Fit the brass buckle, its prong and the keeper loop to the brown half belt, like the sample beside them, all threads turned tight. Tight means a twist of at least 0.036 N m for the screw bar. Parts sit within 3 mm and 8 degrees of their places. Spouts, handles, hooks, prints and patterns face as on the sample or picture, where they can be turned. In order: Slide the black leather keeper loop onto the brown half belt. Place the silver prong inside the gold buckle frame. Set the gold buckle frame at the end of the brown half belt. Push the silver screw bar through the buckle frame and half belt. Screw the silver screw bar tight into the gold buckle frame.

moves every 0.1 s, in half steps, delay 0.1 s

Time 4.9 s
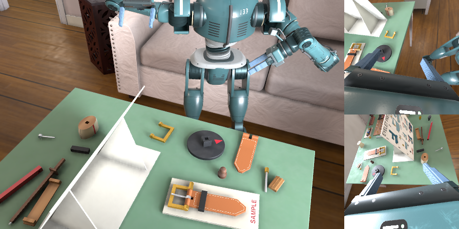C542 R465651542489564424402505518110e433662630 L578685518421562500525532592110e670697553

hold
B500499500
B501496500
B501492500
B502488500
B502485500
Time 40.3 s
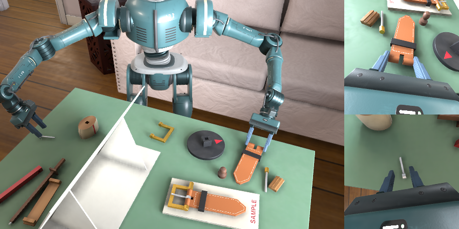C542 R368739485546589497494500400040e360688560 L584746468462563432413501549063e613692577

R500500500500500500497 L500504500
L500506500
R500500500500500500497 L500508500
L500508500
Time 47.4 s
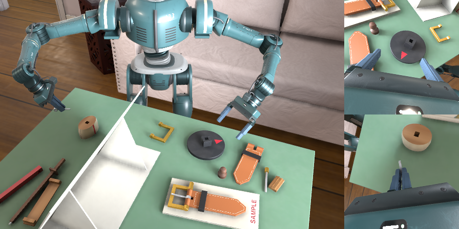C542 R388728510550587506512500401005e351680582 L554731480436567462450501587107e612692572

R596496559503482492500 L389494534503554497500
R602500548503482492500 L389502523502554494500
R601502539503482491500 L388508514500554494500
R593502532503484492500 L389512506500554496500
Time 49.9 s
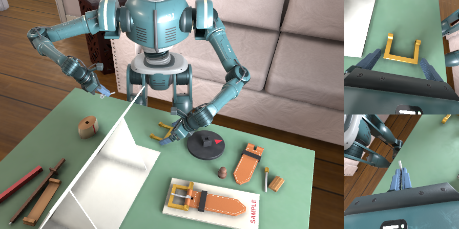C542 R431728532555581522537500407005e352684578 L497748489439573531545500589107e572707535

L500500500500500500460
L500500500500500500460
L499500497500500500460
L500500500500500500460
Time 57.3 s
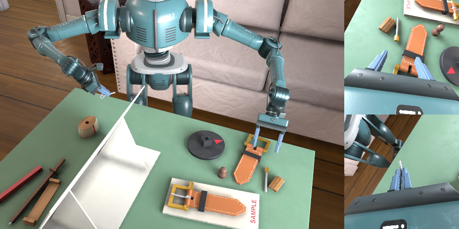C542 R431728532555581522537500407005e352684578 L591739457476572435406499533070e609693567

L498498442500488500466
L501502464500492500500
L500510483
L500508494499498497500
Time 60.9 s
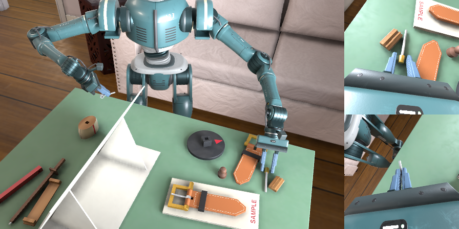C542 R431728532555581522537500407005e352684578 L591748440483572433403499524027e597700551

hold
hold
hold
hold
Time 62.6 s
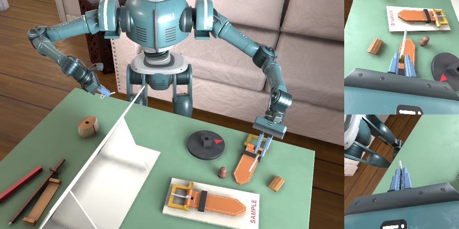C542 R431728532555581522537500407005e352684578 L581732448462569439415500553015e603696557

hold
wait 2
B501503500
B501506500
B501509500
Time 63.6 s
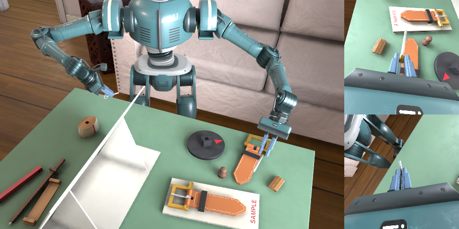C542 R435728531555581522537500407005e357684577 L586732447462569439415500553015e608696555

B504522499
B505524499
B505526499
B506528498
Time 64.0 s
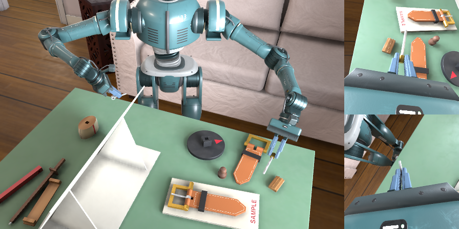C542 R445728529555581522537500407005e367684576 L595732444462569439415500553015e617696553

B506530498
B506532498
B506534499
B507535499
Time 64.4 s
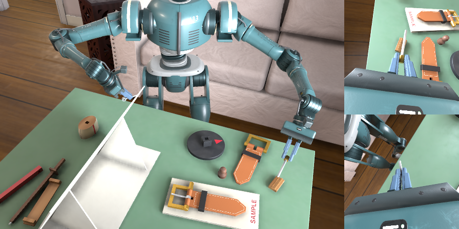C542 R457728527555581522536500407005e380684574 L607732441461569439416500554015e630696549

B508536498
B508537498
B508538498
B507539498
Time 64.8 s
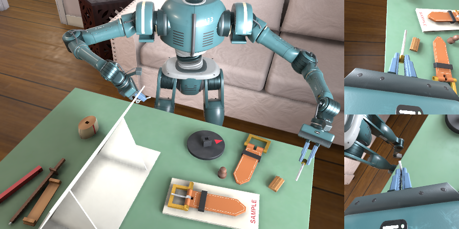C542 R473728523555581521536500407005e395684571 L622732437461569440416500554015e645696545

B507539498
B508539498
B508539498
B508539498
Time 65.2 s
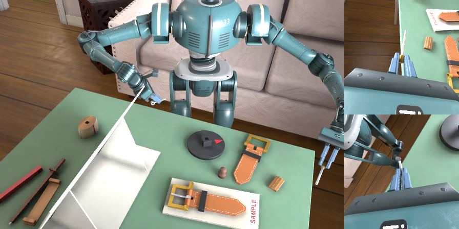C542 R489728520555581521535500406005e412684568 L638732433461569440416500555015e662696541

B508539498
B508538498
B507537498
B507536498
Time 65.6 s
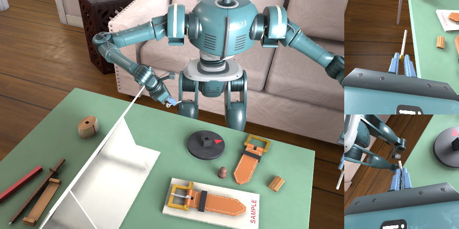C542 R506728516555581521535500406005e429684564 L654732428460569440417500555015e679696536

B507535498
B507534498
B506532499
B506530499
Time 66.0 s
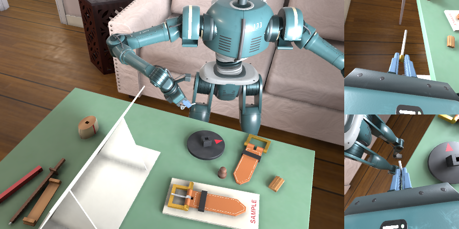C542 R521728513556581520534500406005e444684562 L669732424460569440417500556015e694696532

B506528499
B505526498
B505524499
B504522499
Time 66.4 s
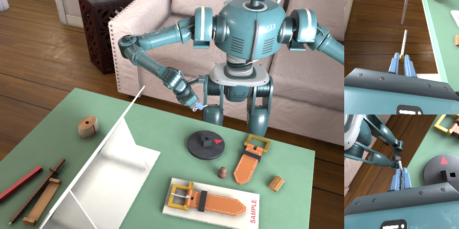C542 R533728510556581520534500406005e456684559 L681732420460569440417500556015e706696528

B504519499
B503516499
B503514499
B502511499
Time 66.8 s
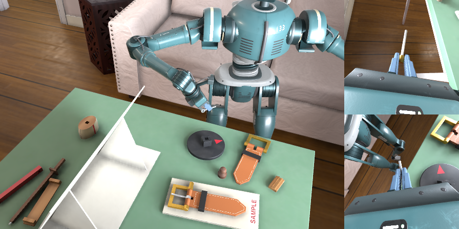C542 R541728508556581520533500406005e465684557 L689732418459569441417500556015e714696526

B502508500
B501505500
hold
hold
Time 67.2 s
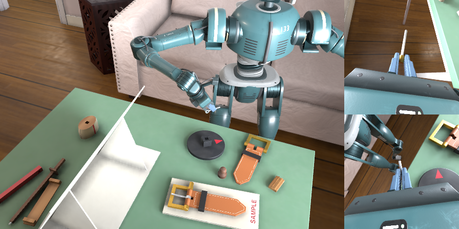C542 R545728507556581520533500406005e469684556 L692732417459569441417500556015e718696525

hold
hold
hold
R514500492500494500500 L487502506500508500500
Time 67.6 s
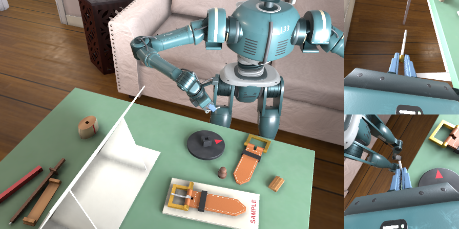C542 R545728507556581520533500406005e469684557 L692732417459569441417500556015e718696525

R528502481500488500500 L469502514500518500500
R547502466500480500500 L447506521500530500500
R563502455500472500500 L429508529500540500500
R575504447500466500500 L417510535499546502500
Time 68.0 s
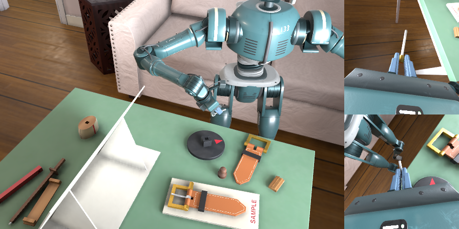C542 R553728502553580526544500410005e473690547 L684733421450569448428500570015e717697524

R582504441501462498500 L411510540499550502500
R584504439498462499500 L410508541500554500500
R586506440498462499500 L411508544500554500500
R583512441498462499500 L411510544502554501500
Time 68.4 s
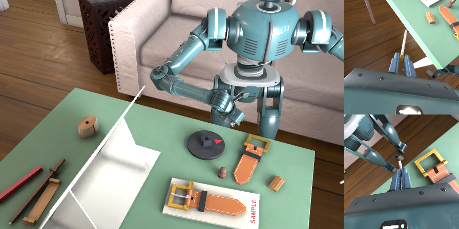C542 R570729489544580541568500426005e491699522 L664735429434569471460500592015e713699520

R578518445498464499500 L412508542502554501500
R564524453500468500500 L414508543500552500500
R551528461500474500500 L414508543499552502500
R532530476498484499500 L418510542499552502500
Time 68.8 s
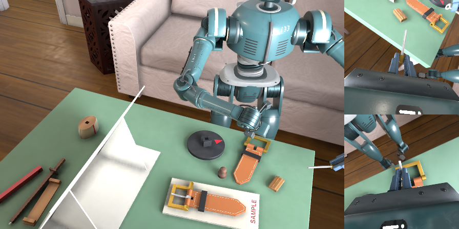C542 R586733478532580552585501447005e515699506 L645737439427569499499500600015e704702513

R515532488498492499500 L422508539500550500500
R504528495498496499500 L429508536500544500500
R503522499 L441506532500536500500
R500512500 L457506525500528500500
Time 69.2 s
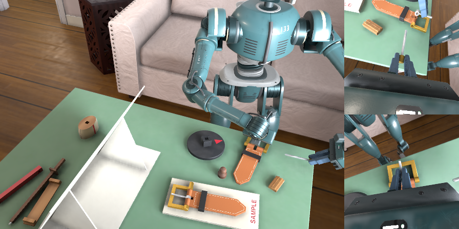C542 R589739476529580553588500452005e524699503 L628739447431568525534500594015e692702505

L468506516500522500500
L479510509500514500500
L492514504
hold
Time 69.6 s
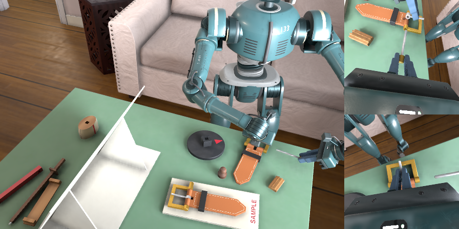C542 R589740476529580553588500452005e524700503 L622741450436568535547500588015e685702501

L500504500500500500500
L500500500
hold
hold
R497500503503500499500
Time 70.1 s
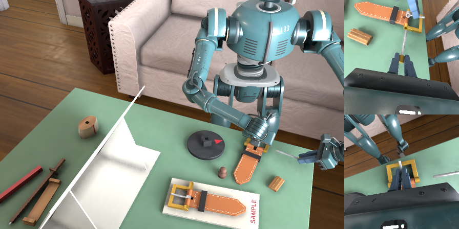C542 R589740476529580553588500452005e524700503 L622742450436568535548500588015e684702501

R494502504503500497500
hold
hold
hold
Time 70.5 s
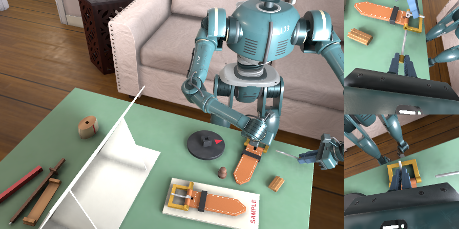C542 R588740476530579554588499452005e523700504 L622742450436568535548500588015e685702501

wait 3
R502504501501500503500
R501506503
R502508501
R500508500
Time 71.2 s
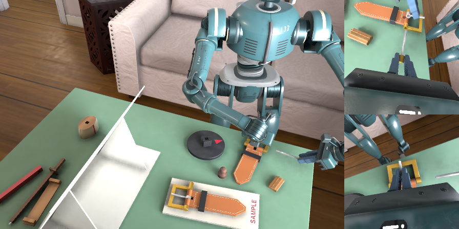C542 R589741476529579554588501452005e524700504 L623742450436568535547500588015e685702501

R500508500
R498508499
R498510499
R500508500
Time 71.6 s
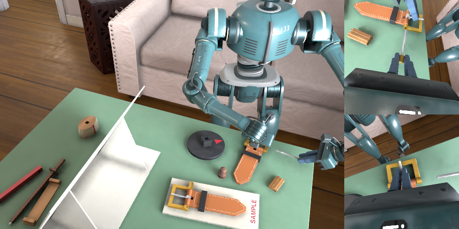C542 R589742476529579554588501452005e524701504 L623742450436568535547500588015e685702501

R502508501
R500508500
R500508500
R500508500
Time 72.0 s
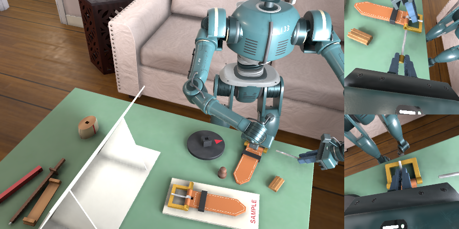C542 R589744476529579554588501452005e524702504 L623742450436568535547500588015e685702501

R500500500
hold
hold
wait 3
R500500500500500500510
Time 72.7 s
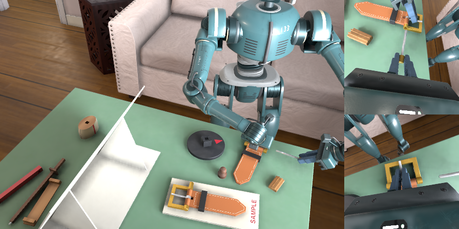C542 R589745476529579554588501452005e524702504 L623742450436568535547500588015e685702501

R500500500500500500509
hold
hold
hold
R500486500
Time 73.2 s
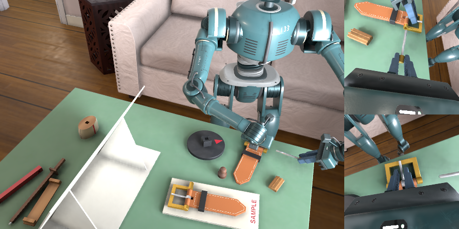C542 R589745476529579554588501452014e524702504 L623742450436568535547500588015e685702501

R500470500498504499509
R501466503497518501500
R502476507499534504500
R503490510500546506500
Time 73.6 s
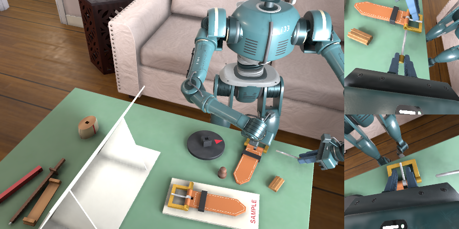C542 R589740476532580552585500447023e521701504 L623742450436568535547500588015e685702501

R505498510497554508500
R505500510497556508500
R502502511498556506500
R502502511498556506500 L492506504
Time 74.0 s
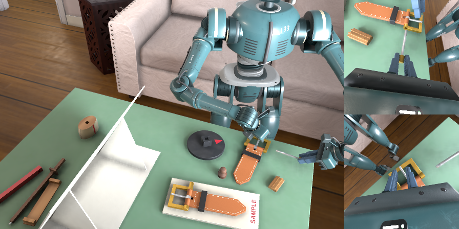C542 R590739479544583535559503419023e510703510 L623742450436568535547500588015e685702501

R500502511499556508500 L485516507
R501502509499558508500 L481520510
R501502509498558506500 L484516509
R498500510498556506500 L490510505
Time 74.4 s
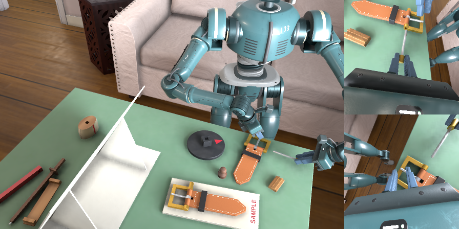C542 R590739481550586513519504402023e502704516 L620744451436568535547500588015e684704502

R497502509499556508500
R498502510500552506500 L500500500
R497502508498546506500
R498502506498538506500
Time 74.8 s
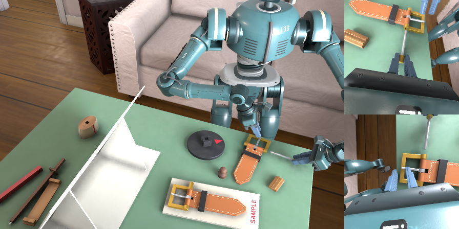C542 R589740483546588491478502403023e497705520 L619746452436568535548500588015e683705502

R498506506500530504500
R499510504501520503500
R499510502502512501500
R500508500502508501500
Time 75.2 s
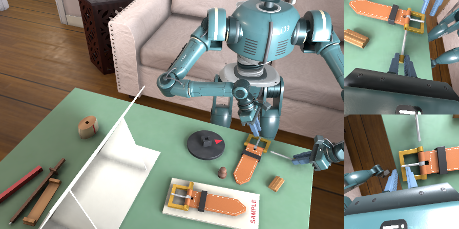C542 R589741484539590480456500410023e498706521 L619746452436568535548500588015e683705502

hold
hold
hold
hold
R499510497
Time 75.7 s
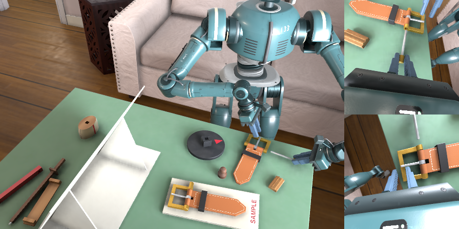C542 R589742484538590479452500412023e498707521 L619746452436568535547500588015e684705502

R498522495498500499500
R497524497
R498518499
R500510500
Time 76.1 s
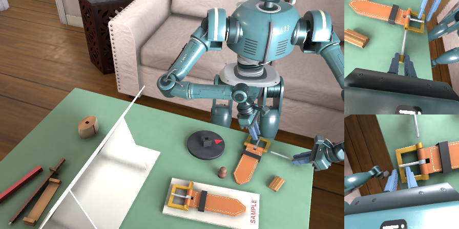C542 R588746483539590479452500412023e498708522 L619746452436568535547500588015e684705502

hold
hold
R500500500500500500477
hold
hold
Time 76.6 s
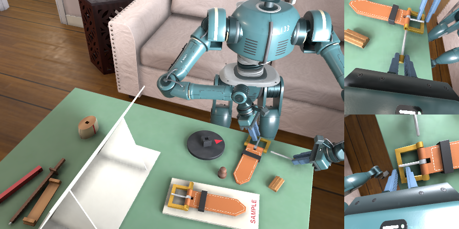C542 R588747483539590479452500412022e498709523 L619746452436568535547500588015e684705502

hold
hold
hold
L495504502
L490508503502500501500
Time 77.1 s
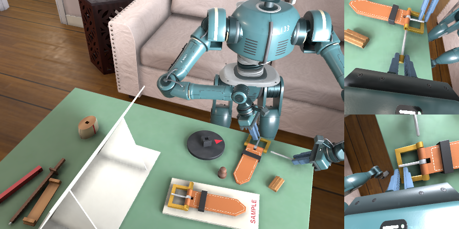C542 R588747483539590479452500412012e498709523 L619746452436568535547500588015e683705502

L488510504
L490506505
L494502504
hold
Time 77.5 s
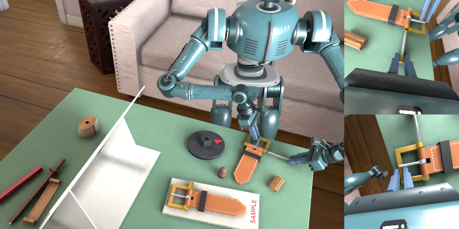C542 R588747483539590479452500412012e498709523 L616747453436568535548499588015e682706502

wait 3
L497500501
L494500504
L492500505
L492500505
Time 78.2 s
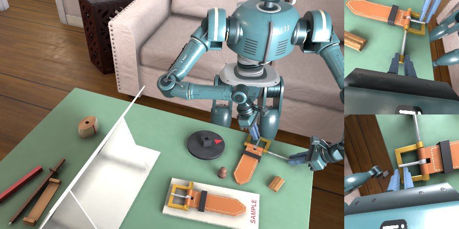C542 R588747483539590479452500412012e498709523 L616747454436568535548499588015e682706502

L490500505
L490500505
L490500505
L492500505
